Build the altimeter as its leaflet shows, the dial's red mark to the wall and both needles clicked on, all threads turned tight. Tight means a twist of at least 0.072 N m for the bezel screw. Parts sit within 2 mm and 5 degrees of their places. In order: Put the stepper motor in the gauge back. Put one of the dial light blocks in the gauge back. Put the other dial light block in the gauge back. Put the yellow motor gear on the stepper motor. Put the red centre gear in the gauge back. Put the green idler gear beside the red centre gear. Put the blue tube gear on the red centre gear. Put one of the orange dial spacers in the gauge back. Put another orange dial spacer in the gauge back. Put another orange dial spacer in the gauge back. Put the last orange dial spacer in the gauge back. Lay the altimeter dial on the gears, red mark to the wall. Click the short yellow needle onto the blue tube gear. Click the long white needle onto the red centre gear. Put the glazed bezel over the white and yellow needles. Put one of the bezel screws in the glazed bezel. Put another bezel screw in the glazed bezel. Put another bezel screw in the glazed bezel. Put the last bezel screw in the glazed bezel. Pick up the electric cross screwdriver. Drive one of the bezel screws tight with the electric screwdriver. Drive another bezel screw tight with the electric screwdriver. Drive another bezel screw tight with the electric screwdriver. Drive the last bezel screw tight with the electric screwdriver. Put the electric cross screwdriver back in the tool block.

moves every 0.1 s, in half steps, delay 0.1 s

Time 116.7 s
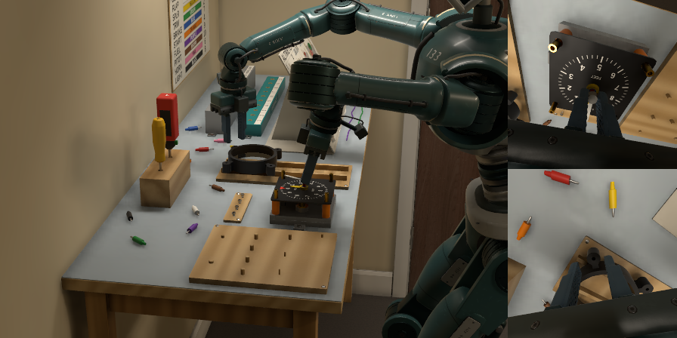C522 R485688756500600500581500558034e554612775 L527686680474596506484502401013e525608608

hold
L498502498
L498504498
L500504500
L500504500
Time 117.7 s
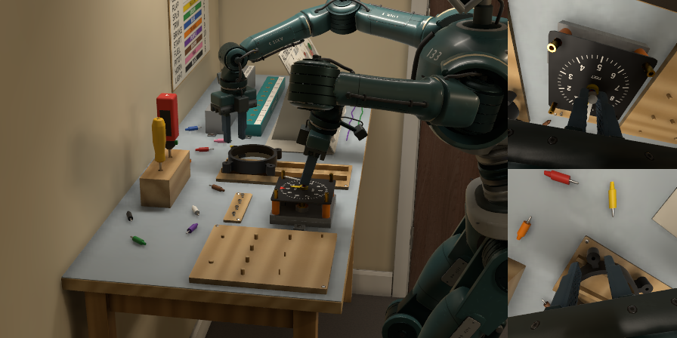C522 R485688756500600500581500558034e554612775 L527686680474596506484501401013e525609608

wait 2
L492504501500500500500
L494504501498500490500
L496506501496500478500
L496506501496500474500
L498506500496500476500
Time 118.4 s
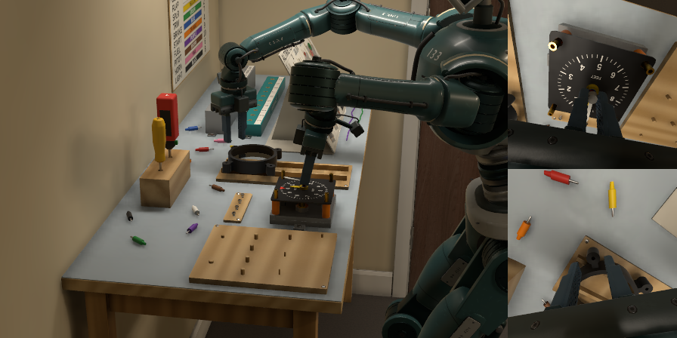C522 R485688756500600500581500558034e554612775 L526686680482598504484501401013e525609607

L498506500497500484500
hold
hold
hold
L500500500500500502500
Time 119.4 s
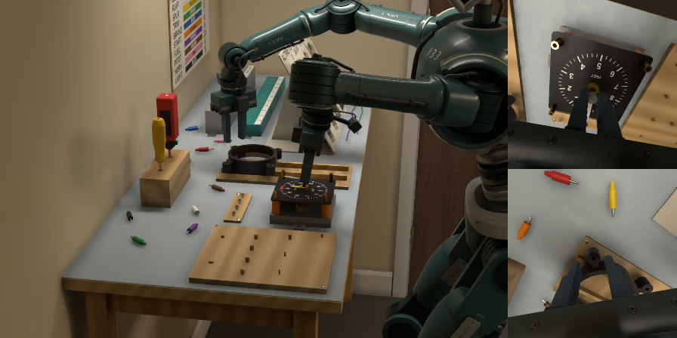C522 R485688756500600500581500558034e554612775 L527685680482598504483501401013e525608607

L502498500502500514500
hold
hold
hold
L498504500500498500500
L498508498498496498500
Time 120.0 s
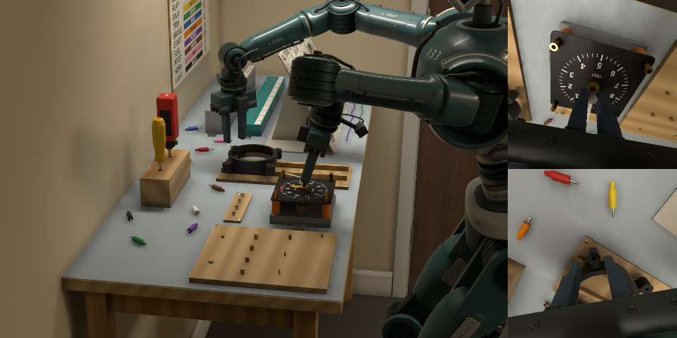C522 R485688756500600500581500558034e554612775 L527685680474596506483501401013e526607608

hold
L502502500
hold
hold
L500504500
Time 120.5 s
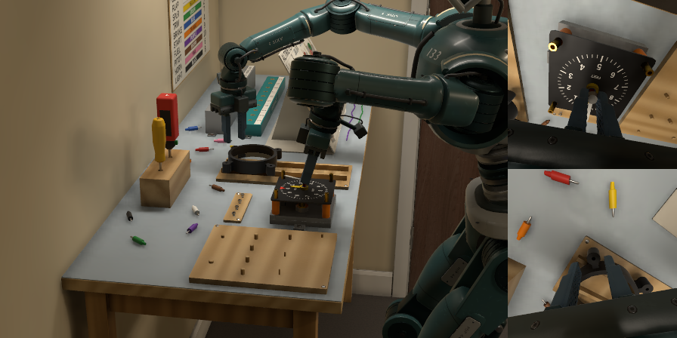C522 R485688756500600500581500558034e554612775 L527686680474597504485500401013e525607609

L500506502502500502500
L500506502
L500504500
hold
L498502500
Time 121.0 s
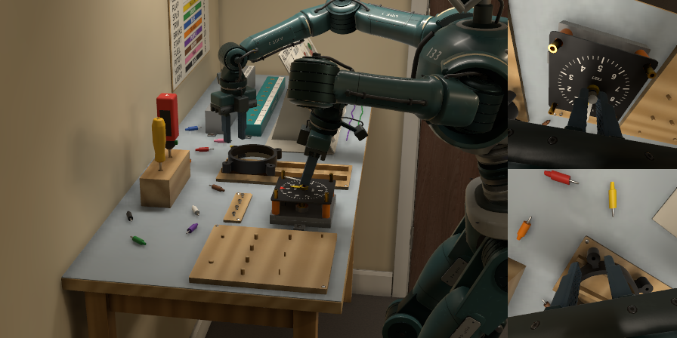C522 R485688756500600500581500558034e554612775 L527687680473596505485501401013e525608609

L496502501
hold
L496502501
hold
L496500499
L496502499500500498500
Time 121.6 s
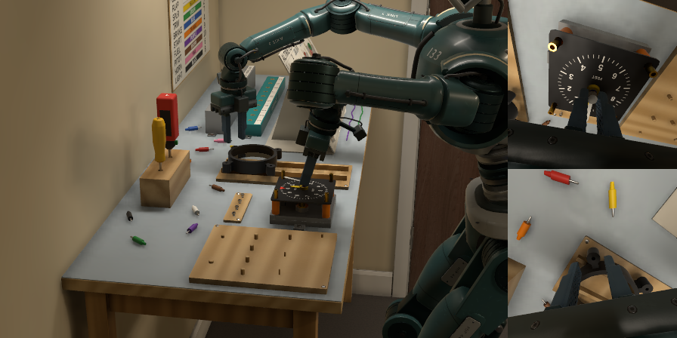C522 R485688756500600500581500558034e554612775 L526687681474596505485501401013e525608609

L496502501498500488500
L498502500496500478500
L498502500496500476500
L500502500496500476500
L500502500497500484500
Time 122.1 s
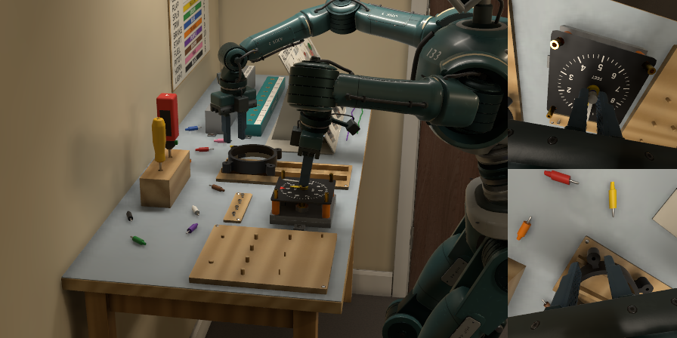C522 R485688756500600500581500558034e554612775 L526687681485599503485501401013e525610608

hold
hold
hold
L500510500
L500520500
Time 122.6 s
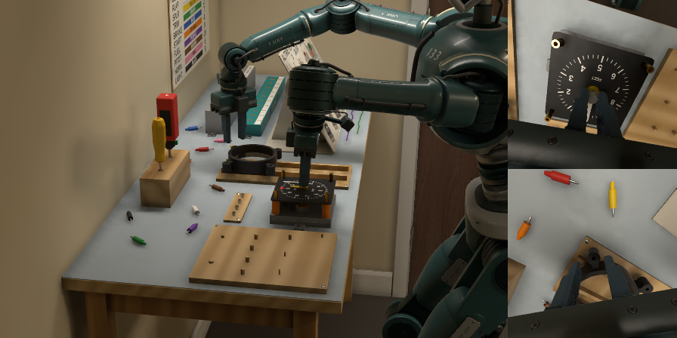C522 R485688756500600500581500558034e554612775 L526688681494600502485501401013e525611608

L500518498
L500518498
hold
hold
L500508498
L500500498
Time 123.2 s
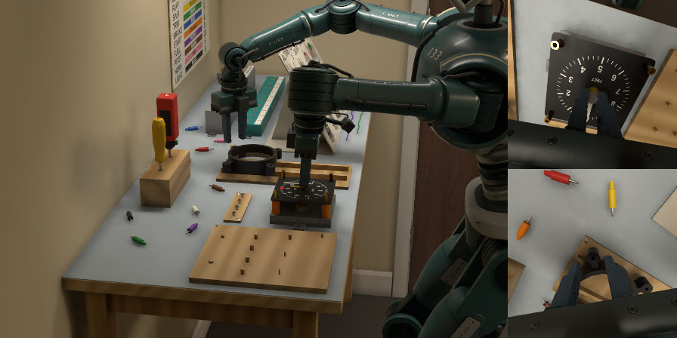C522 R485688756500600500581500558034e554612775 L526688681494600502485501401013e525611608

L498496498498500500500
L498494500
hold
hold
hold
L500504498500504502500
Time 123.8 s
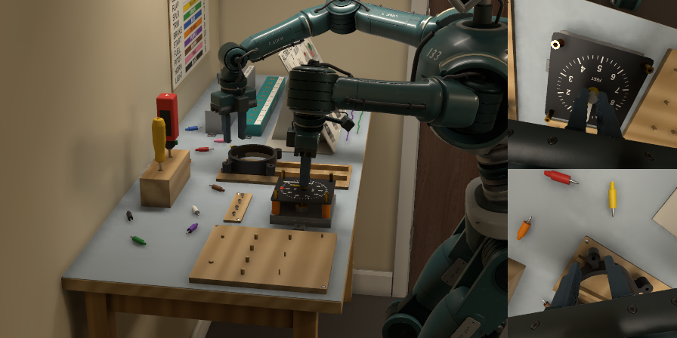C522 R485688756500600500581500558034e554612775 L526688681494600501485500401013e525611608

L500506498500508502500
L500506498
hold
hold
L500502500500500500510
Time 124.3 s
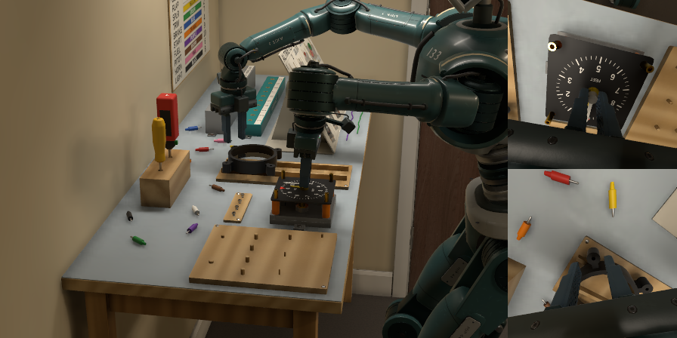C522 R485688756500600500581500558034e554612775 L526688680494600502481501402013e525611607

L500502500500500500508
hold
L500500500
R500510500500502500500 L500494500
R500530502 L500484500e502484502
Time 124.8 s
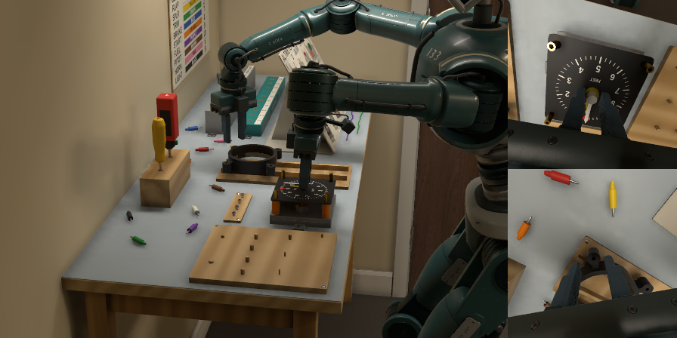C522 R485688756500600500581500558034e554612775 L526688680494600502481501402021e525612607

R500544502500502498500 L501468492500494500500
R500544502 L500454476500484498500
R500530500500500500475 L498448454500466498500
R500512498 L498448431500444498500
L498448417500432498500
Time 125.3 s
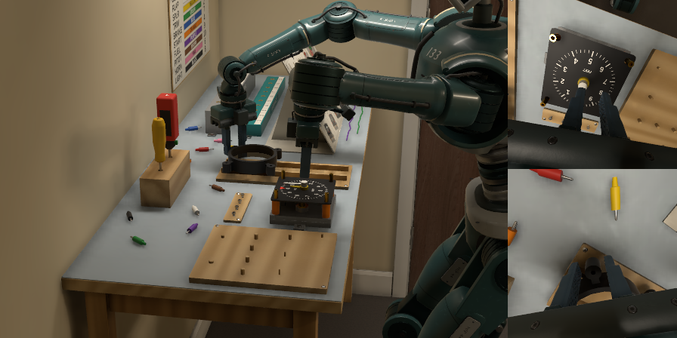C522 R485698757501600500582499557033e553618774 L526679675494600501495501400021e527606601

L497450411499430496500e546474415
L496450409499430496500e553478418
L499450411499430496500e557488417
L499450411501430496500e562492422
L497450411502430498500
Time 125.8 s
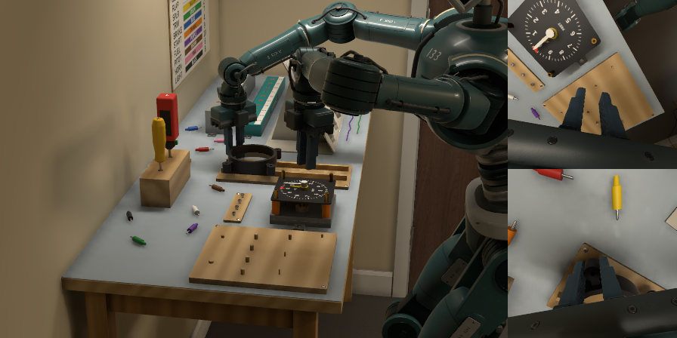C522 R485698756500600500582500557020e553618774 L525665651497600499558501418021e540601578

L497450413500430498500
L497450411500428498500
L496462421502436498500
L497482438502452498500
L497496460500470498500
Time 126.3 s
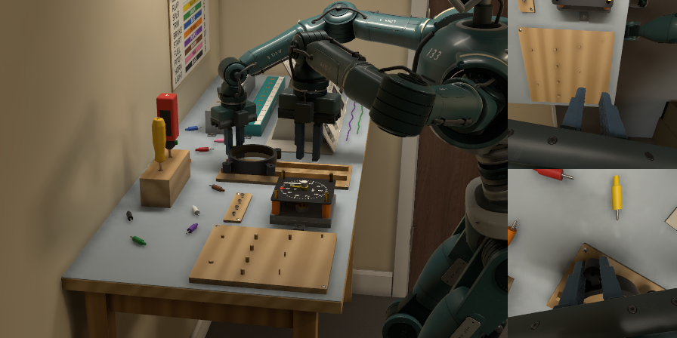C522 R485698756500600500582500557020e553618774 L525652628499600500595501470021e558603560

L499500482498486498500
hold
hold
R500468500
R500436500e509458505
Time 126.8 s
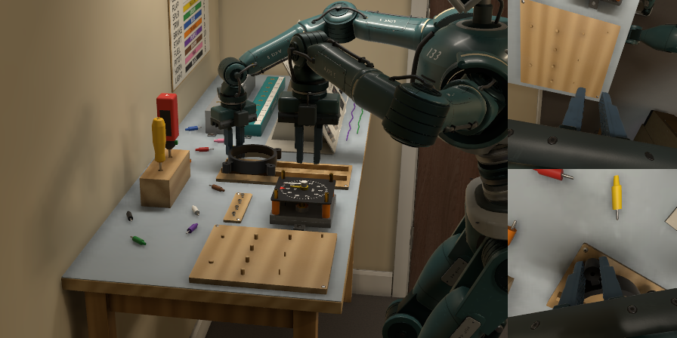C522 R485698756500600500582500557020e553618774 L525651623500600500599500484021e561605557

R504422489
R512430478 L500500500
R522450453
R533470433
R539486422
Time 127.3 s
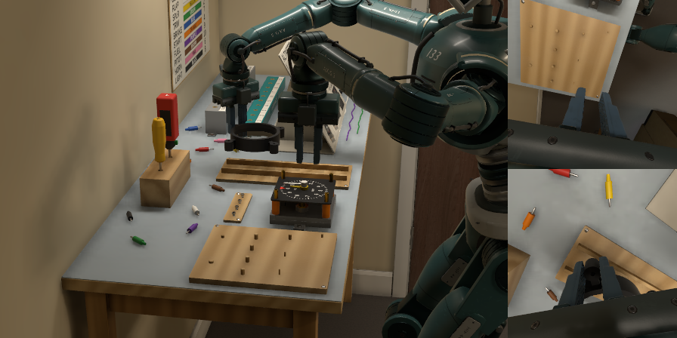C522 R487681751500600500582500557020e555606775 L524651623500600500599500484021e561605558

R541496418
R541500418
R540500416
R540500416
R542500416
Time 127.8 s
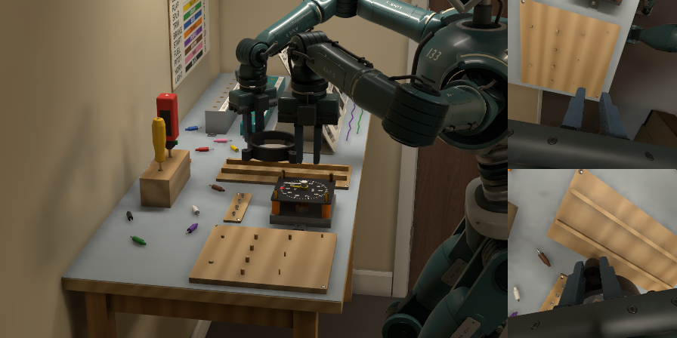C522 R497680731500600501582500557020e554601771 L524651623500600500599500484021e561605558

R541500418e490482465
R541500418e487484458
R540500418e486488456
R539500420e488490455
R529506442
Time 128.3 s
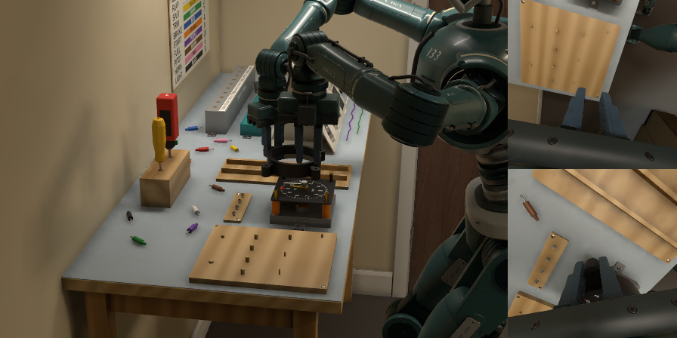C522 R508680708500600501582500557020e551597760 L524651623500600500599500484021e561605558

R515512469
R508510486
hold
R500500500
hold
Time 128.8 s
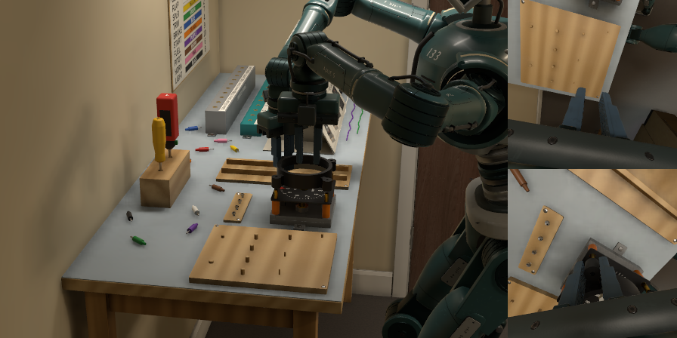C522 R514682696500600500582500557020e549597755 L524651623500600500599500484021e561605558

hold
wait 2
R500506502498502500500
R500514502
R502516502
R502514500
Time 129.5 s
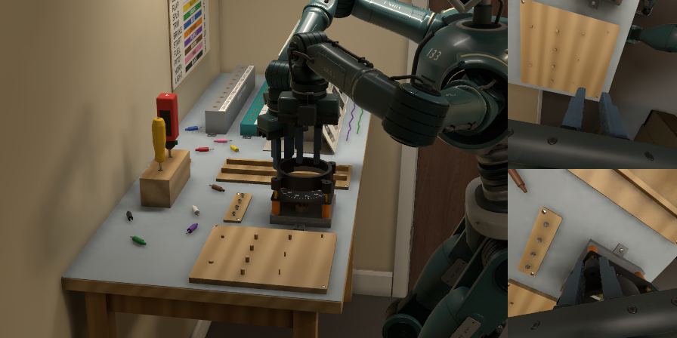C522 R514684697500600500583500556020e549597755 L524651623500600500599500484021e561605558

R500510500
R500504500
hold
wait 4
R500502498
R500508498
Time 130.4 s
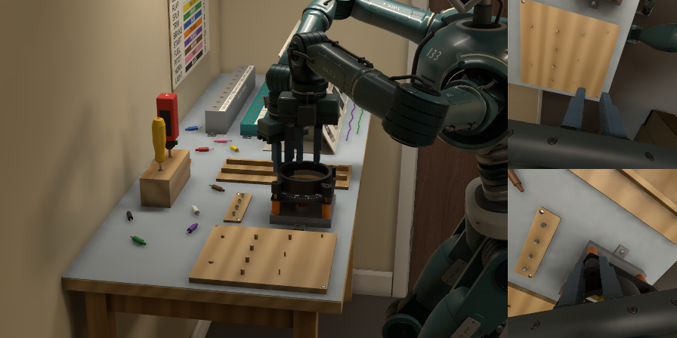C522 R514686697500600500583500556020e549599755 L524651623500600500599500484021e561605558

R500514500500502498500
R500516500
hold
R500502498
hold
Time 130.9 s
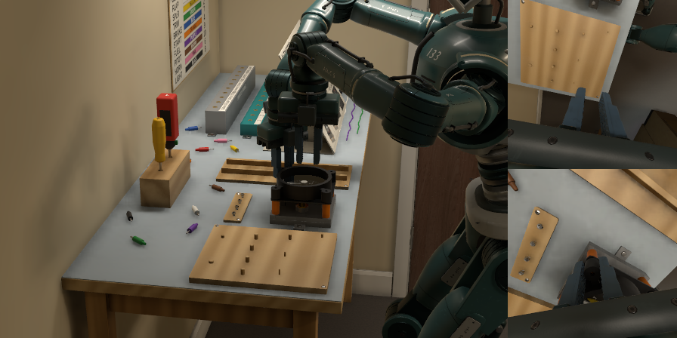C522 R514689697501600500583499556020e548600754 L524651623500600500599500484021e561605558

hold
R500500500500500500511
hold
hold
hold
R500498500
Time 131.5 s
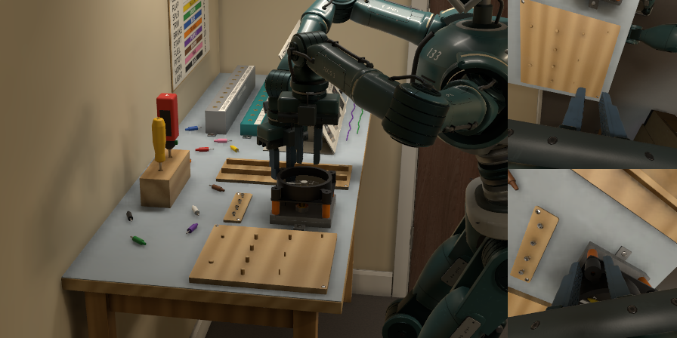C522 R514689697501600500583499556031e548600754 L524651623500600500599500484021e561605558

R500484500
R498466498500500500490
R488450492
R477448482
R455474465
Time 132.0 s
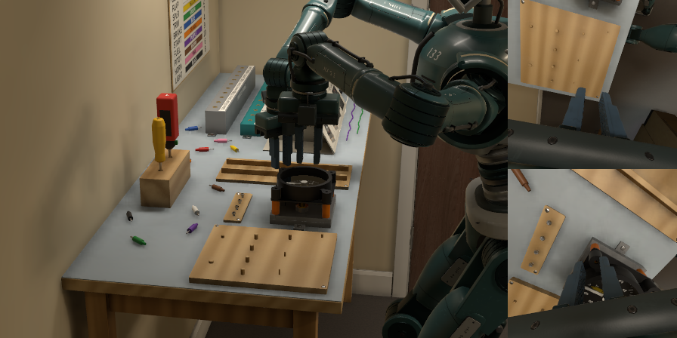C522 R512680695501600500583500556021e549597754 L524651623500600500599500484021e561605558

R437506450500498500500
R434530445
R434540447500498502500
R436546448
R439548452
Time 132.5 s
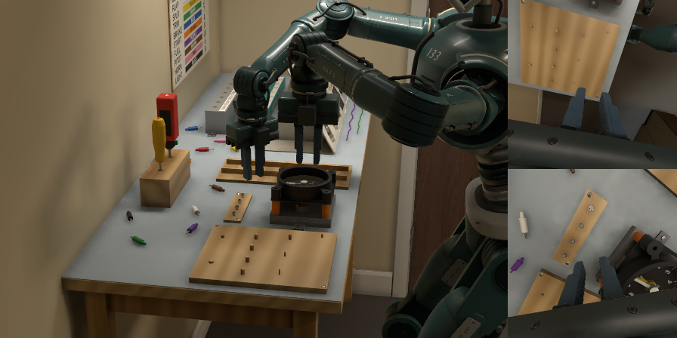C522 R497683683501600500582499557021e544607737 L524651623500600500599500484021e561605558

R450552460
R464550470
R479530483
R493510495500498502500
hold
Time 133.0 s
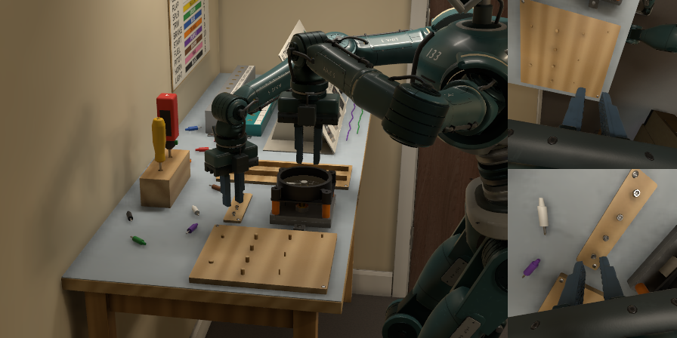C522 R486695674501600500582499557021e544624717 L524651623500600500599500484021e561605558

hold
R499526504500500502500
R499548506
R501538506
R500512502500500502500
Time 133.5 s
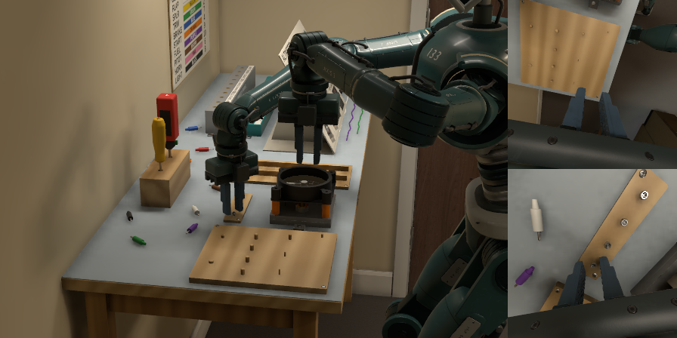C522 R486702675500600500582500558021e545627717 L524651623500600500599500484021e561605558

hold
R500498500500500500479
hold
R500500498
hold
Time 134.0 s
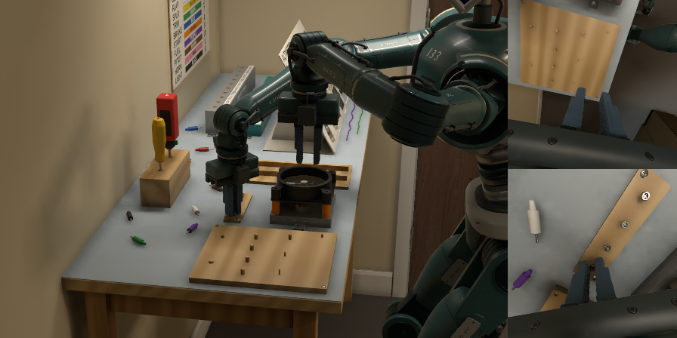C522 R486702675500600500582500558009e544627718 L524651623500600500599500484021e561605558

hold
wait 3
R500488500e497500509
R502472500e497484517
R516446497
R532424496
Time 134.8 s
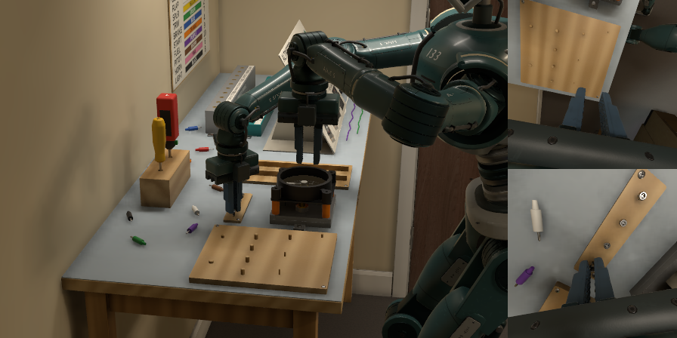C522 R486699675500600500582500558008e544626719 L524651623500600500599500484021e561606558

R552418493
R567426488
R581440486
R589456485
R597476483
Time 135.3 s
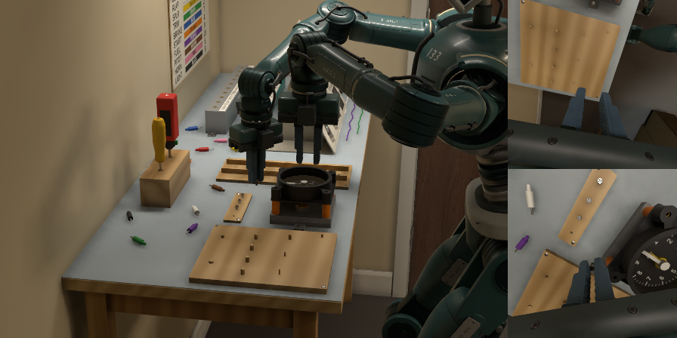C522 R499681673499600500581501558008e544607731 L524651623500600500599500484021e561606558

R602490480498500498500
R602496480
R598500481
R580516484
R559528488
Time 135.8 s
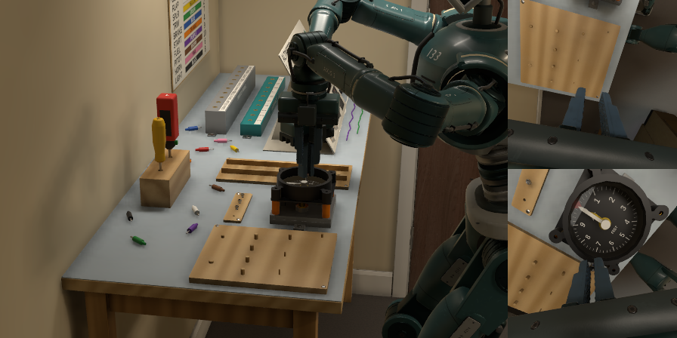C522 R528676667499600499581502558008e547596735 L524651623500600500599500484021e561606558

R531522493
R510508496500500500500
hold
hold
R500504502
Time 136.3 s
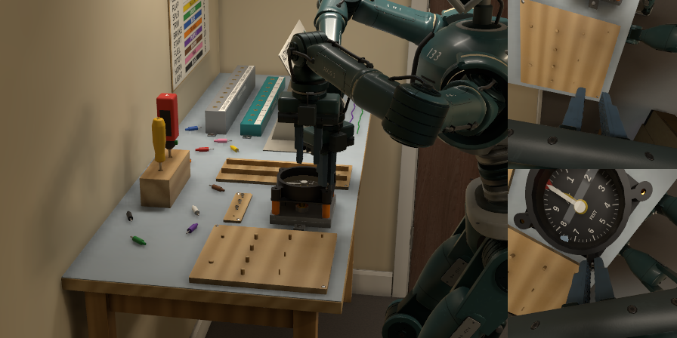C522 R536680665499600499581501558008e547596733 L524651623500600500599500484021e561606558

R502508502
hold
R500502500
hold
hold
R500504500
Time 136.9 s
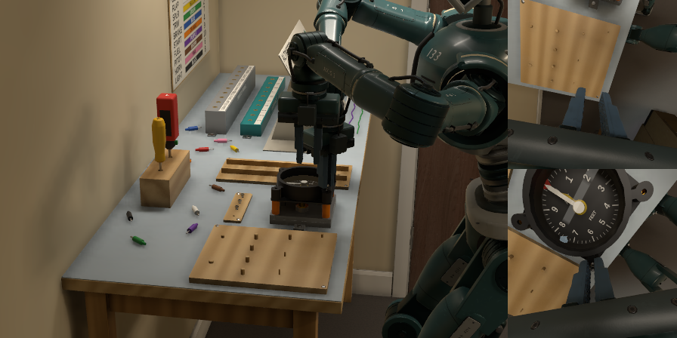C522 R536681665499600499581501558008e547596733 L524651623500600500599500484021e561606558

R500510500
R500512500
R500510500
hold
hold
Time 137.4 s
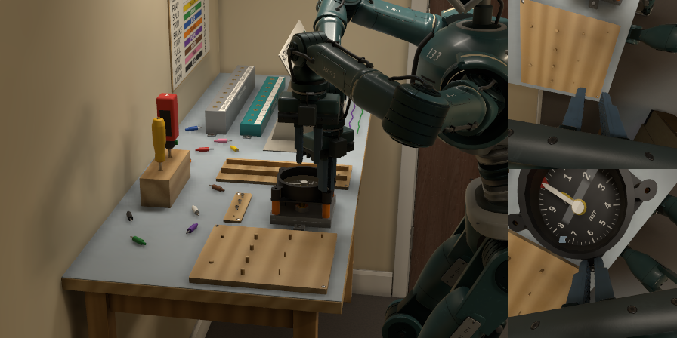C522 R536683665499600499581501558008e547597733 L524651623500600500599500484021e561606558

R500502500500500500510
R500502500500500500508
hold
hold
R500494500
R500484500
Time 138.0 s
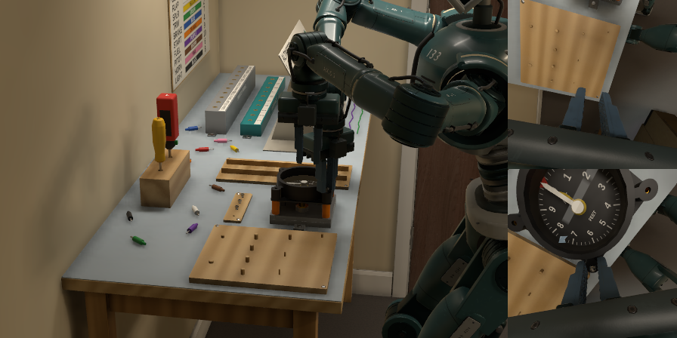C522 R536684665499600499582501558016e547597733 L524651623500600500599500484021e561606558

R487476506500494500505
R462472515500482500500
R437480523500472500500
R420494528500464498500
R410504532500458498500
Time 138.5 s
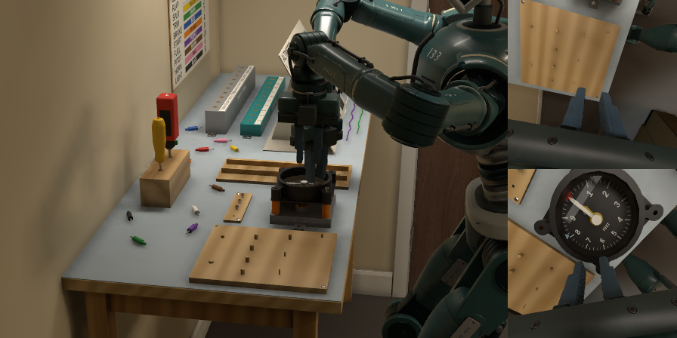C522 R528678668499600499574501567021e547597737 L524651623500600500599500484021e561606558

R407506535500456500500
R408512532502456502500
R410522532502458502500
R416536529500460500500
R421550526500464500500
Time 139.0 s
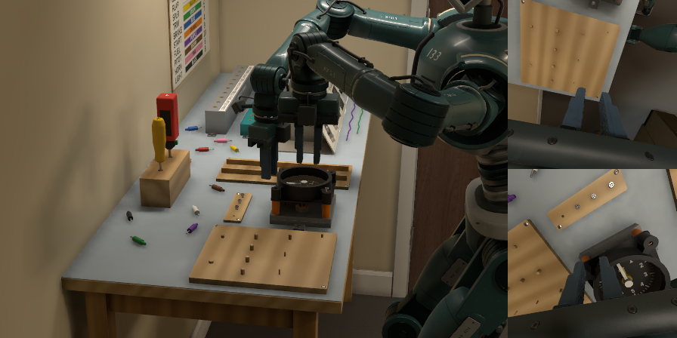C522 R503681677501600500542500591021e544608738 L524651623500600500599500484021e561606558

R435560523500470502500
R450562517500476502500
R469546507500484502500
R486522502
hold
